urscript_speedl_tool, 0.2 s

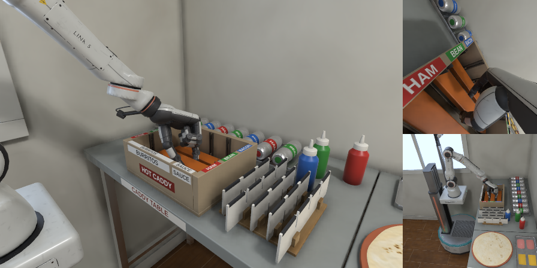R -44 338 643, 31 90 -30, 69 1 73, 24, tips 22 34 177, 22 95 178, 9 64 89, -14 60 79, -31 59 72. Base. Camera 1263, 0 36 93, 100 1 0

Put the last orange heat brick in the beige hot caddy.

speedl(in_tool([0.019, 0.000, 0.035, 0.00, 0.00, 0.00]), a=5)
rq_move(235)
set_thumb([-0.008, -0.107, 0.028])
set_index([-0.014, 0.104, 0.033])
set_middle([0.000, 0.000, 0.000])
set_ring([0.000, 0.000, 0.000])
set_little([0.000, 0.000, 0.000])
set_base([0.000, 0.000, 0.00])
